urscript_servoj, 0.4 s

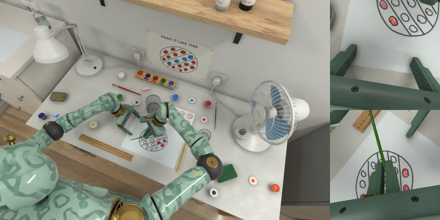R joints 99 49 -92 98 -91 94 -116, 479 -174 812, -35 42 -84, 75 66 1, 5. L joints 70 5 -56 78 100 -99 -14, 536 -87 766, -11 -54 -84, -98 20 0, 96. Torso joints 180. Base. Camera 192 -323 1700, 45 9 -89, 22 -98 1
servoj([1.7256, 0.8560, -1.6118, 1.7111, -1.5889, 1.6491, -2.0191]) # right
rq_move(244) # right
servoj([1.2158, 0.0888, -0.9831, 1.3647, 1.7464, -1.7212, -0.2518]) # left
rq_move(33) # left
set_torso([0.180])
set_base([0.000, 0.000, 0.0000])

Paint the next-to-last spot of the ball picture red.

servoj([1.6996, 0.8195, -1.5981, 1.7593, -1.5989, 1.5972, -1.9220]) # right
rq_move(254) # right
servoj([1.2121, 0.0867, -0.9869, 1.3559, 1.7385, -1.7202, -0.2562]) # left
set_base([0.000, 0.000, -0.0004])
